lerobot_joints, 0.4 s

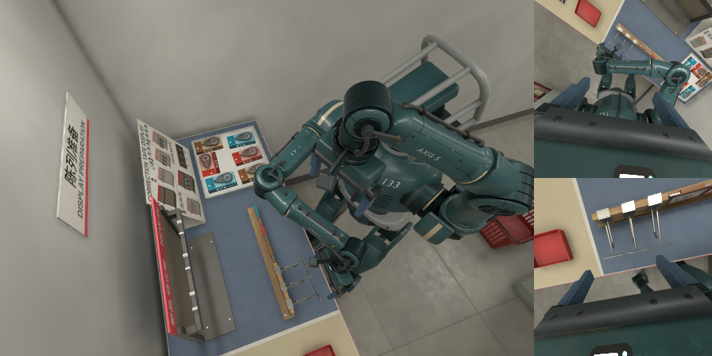R joints 91 -5 -98 98 78 -90 125, 358 95 162, 24 -9 -97, -36 -93 0, 110. L joints 158 2 -119 54 158 -115 49, 351 28 623, 0 0 -100, 0 -100 0, 110. Torso joints 446. Base. Camera 639 166 1106, -34 -43 -84, -77 64 -1
{"right_j1.pos": 91.4, "right_j2.pos": -5.5, "right_j3.pos": -98.0, "right_j4.pos": 97.9, "right_j5.pos": 78.0, "right_j6.pos": -90.2, "right_j7.pos": 125.5, "right_grip.pos": 100, "left_j1.pos": 158.3, "left_j2.pos": 2.2, "left_j3.pos": -118.8, "left_j4.pos": 54.1, "left_j5.pos": 157.9, "left_j6.pos": -115.2, "left_j7.pos": 49.4, "left_grip.pos": 100, "t1.pos": 446.2, "forward.pos": 0.0, "left.pos": 0.0, "turn_left.pos": 0.0}

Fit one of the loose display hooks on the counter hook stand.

{"right_j1.pos": 90.8, "right_j2.pos": -7.1, "right_j3.pos": -100.8, "right_j4.pos": 95.9, "right_j5.pos": 74.6, "right_j6.pos": -89.7, "right_j7.pos": 125.9, "right_grip.pos": 64, "left_j1.pos": 158.3, "left_j2.pos": 2.3, "left_j3.pos": -118.8, "left_j4.pos": 54.1, "left_j5.pos": 157.8, "left_j6.pos": -115.2, "left_j7.pos": 49.4, "left_grip.pos": 100, "t1.pos": 446.2, "forward.pos": -0.1, "left.pos": 0.0, "turn_left.pos": 0.0}
